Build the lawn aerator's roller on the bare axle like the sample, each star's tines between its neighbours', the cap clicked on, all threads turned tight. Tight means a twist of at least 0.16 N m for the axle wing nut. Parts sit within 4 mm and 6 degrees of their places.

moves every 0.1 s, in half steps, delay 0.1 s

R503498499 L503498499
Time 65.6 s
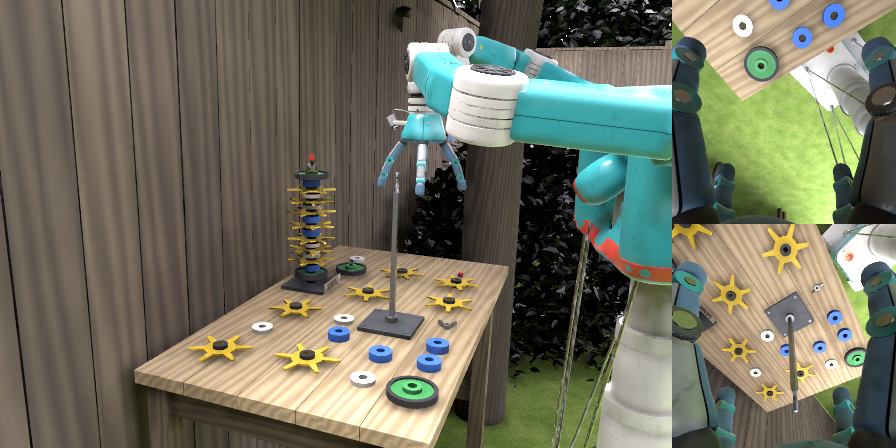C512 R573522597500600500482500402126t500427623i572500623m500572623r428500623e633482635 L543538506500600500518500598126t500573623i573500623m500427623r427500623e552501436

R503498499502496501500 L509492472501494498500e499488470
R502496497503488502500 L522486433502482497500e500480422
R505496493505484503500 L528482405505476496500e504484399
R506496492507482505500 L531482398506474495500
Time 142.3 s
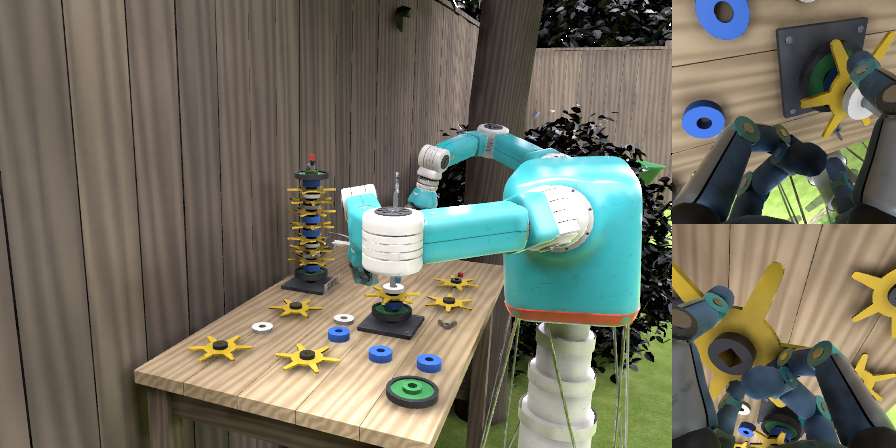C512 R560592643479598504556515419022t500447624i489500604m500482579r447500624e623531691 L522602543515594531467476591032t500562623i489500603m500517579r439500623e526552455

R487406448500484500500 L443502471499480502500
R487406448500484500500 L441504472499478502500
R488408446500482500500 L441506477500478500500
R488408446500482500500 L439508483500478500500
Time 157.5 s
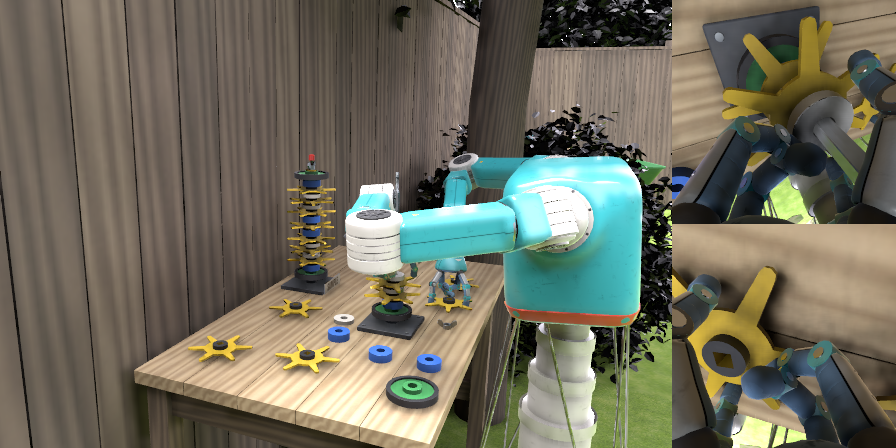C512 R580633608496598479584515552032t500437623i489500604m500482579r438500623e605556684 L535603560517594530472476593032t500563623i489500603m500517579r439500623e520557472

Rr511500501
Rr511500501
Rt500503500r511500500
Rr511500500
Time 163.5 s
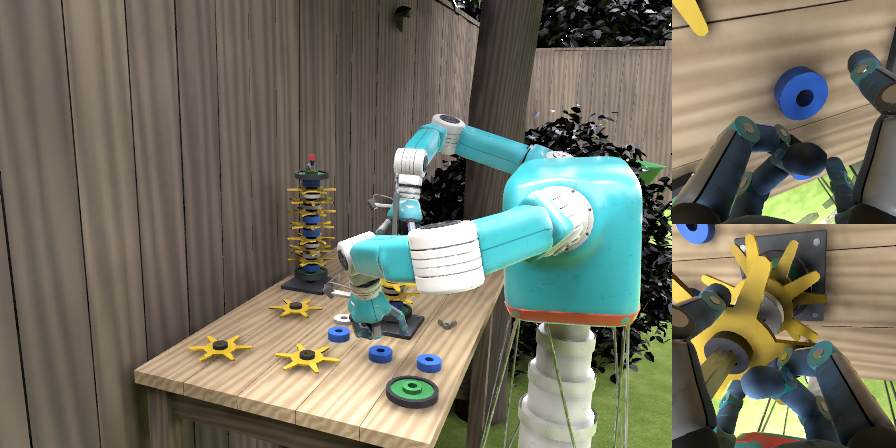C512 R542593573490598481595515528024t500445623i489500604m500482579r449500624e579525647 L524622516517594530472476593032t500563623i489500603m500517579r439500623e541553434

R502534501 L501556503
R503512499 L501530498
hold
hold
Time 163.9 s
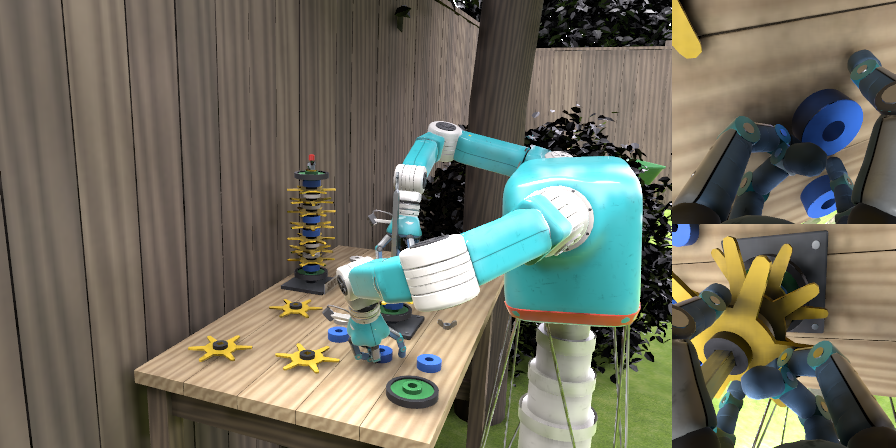C512 R542600573490598481595515528024t500445623i489500604m500482579r449500624e578530647 L523633516517594530472476593032t500563623i489500603m500517579r439500623e540559436

hold
Rt500492499r492500499
Rt500491499r489500499
Rt500489498
R500498500t500493499r492500499
Rt500498500r496500500
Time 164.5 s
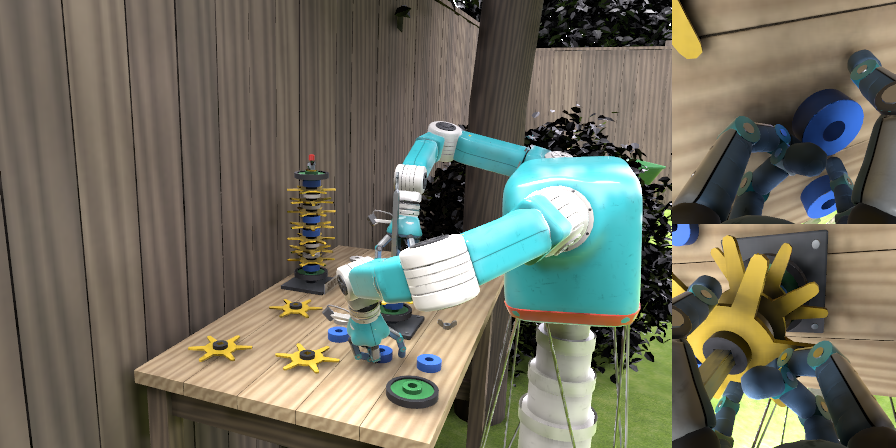C512 R542600573490598481595515528033t500436622i489500604m500482579r441500623e578530647 L523633516517594530472476593032t500563623i489500603m500517579r439500623e540559436

Rt500502501r499500500
Rt500503501r501500500
Rt500503501
hold
hold
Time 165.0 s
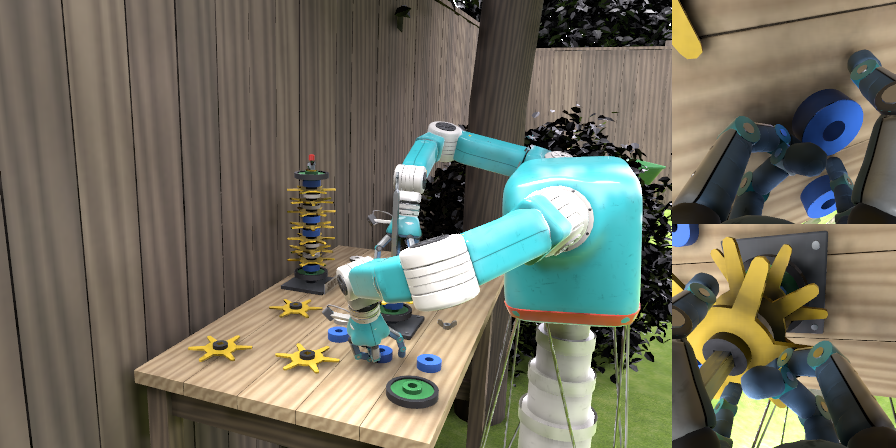C512 R542600574490598481595515528032t500437623i489500604m500482579r439500623e578530647 L523633516517594530472476593032t500563623i489500603m500517579r439500623e540559436

Lt500483501r511500501
hold
Lt500484500r511500501
Lt500490499r511500500
Lr511500500
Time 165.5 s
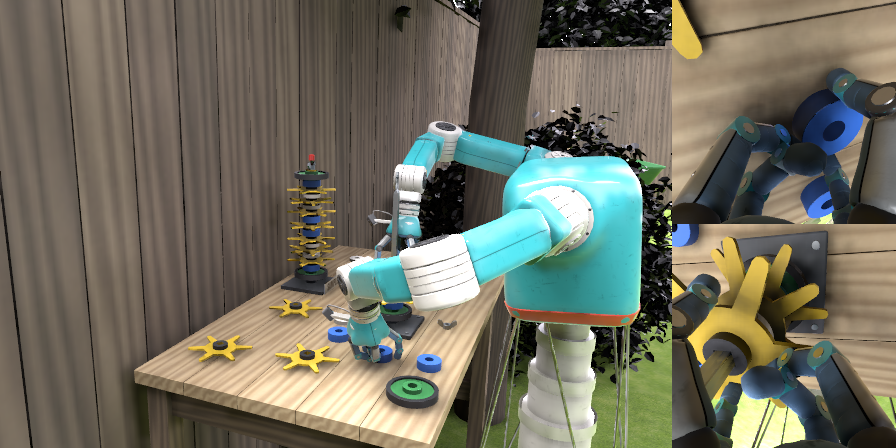C512 R542600574490598481595515528032t500437623i489500604m500482579r439500623e578530647 L523633516517594530472476593015t500546624i489500603m500517579r449500624e540559436

Lr511500499
Lr510500499
Lr509500499
Lr508500500
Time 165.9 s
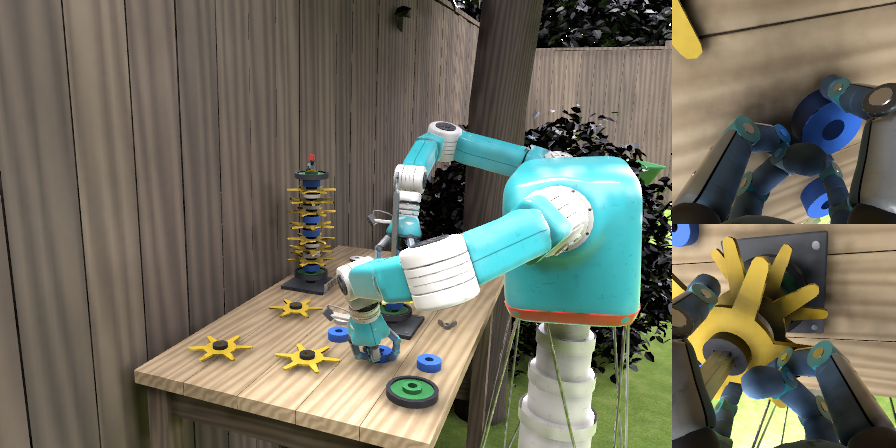C512 R542600574490598481595515528032t500437623i489500604m500482579r439500623e578530647 L523633516517594530472476593011t500542623i489500603m500517579r460500623e540559436

Lt500498499i499500500r508500499
Lt500496499r509500499
Lt500494499i498500501
R502494501 L502490501t500493499
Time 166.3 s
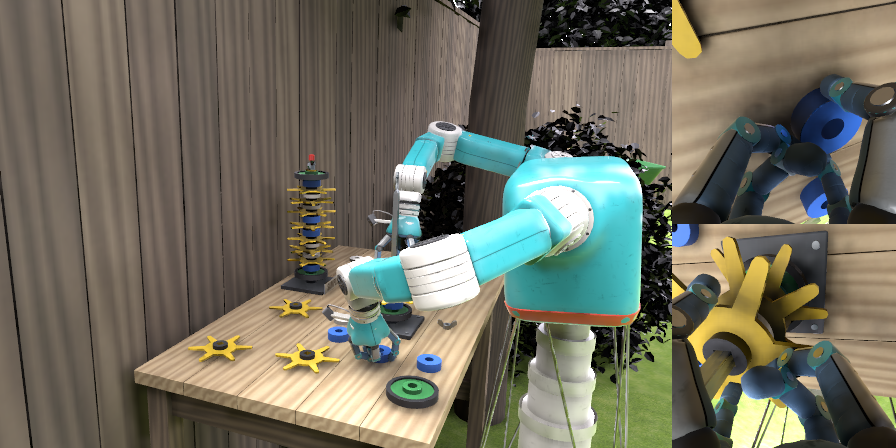C512 R542600574490598481595515528032t500437623i489500604m500482579r439500623e578530647 L524632516517594530472476593011t500542623i488500603m500517579r463500624e540559436

R510474514 L502452501t500492499i498500501
R519454530 L501412503
R530456552 L505392511
R539472570 L506392519t500501500i502500499
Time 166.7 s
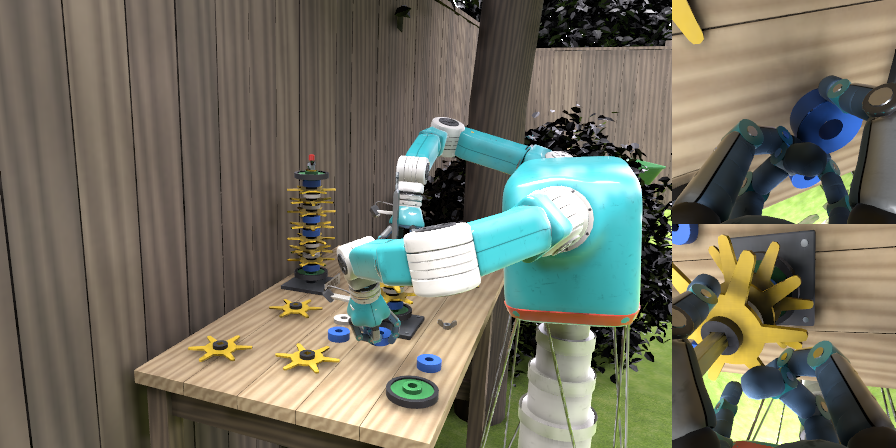C512 R544594578490598481595515528032t500437623i489500604m500482579r439500623e580527651 L524620517517594530472475593010t500541623i487500604m500517579r463500624e540554435

R544488578500496500500e551486574 L508394524i504500501
R548502579501490498500e552496569 L508394527t500500501
R550514573501486498500e551508567 L508396527t500496500i502500500
R551524571500484500500e554516563 L509396530t500492500i499500499
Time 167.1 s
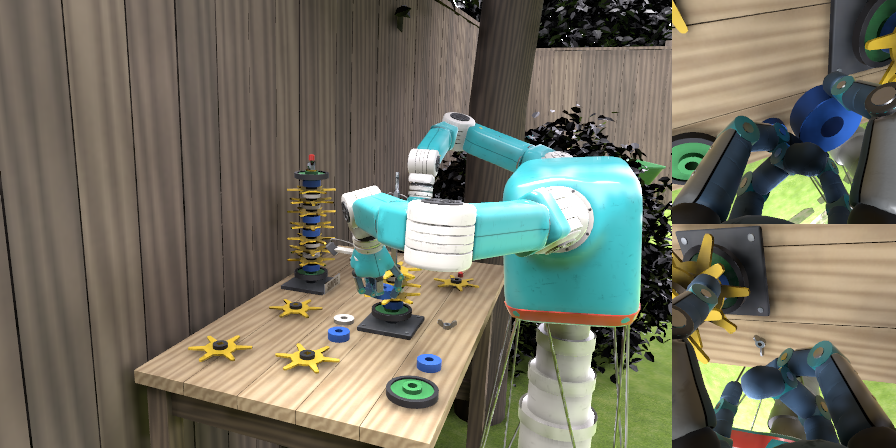C512 R554593595491598481593515533032t500437623i489500604m500482579r439500623e591524666 L525597522517594530472475593014t500545624i490500605m500517579r466500623e539545437

R549528570500484500500e556520560 L509396530t500488498
R549528570500484500500e561518556 L508396527
R549528570501484498500e565516554 L508394527
R549530570501482498500e567516548 L509396530i499500499
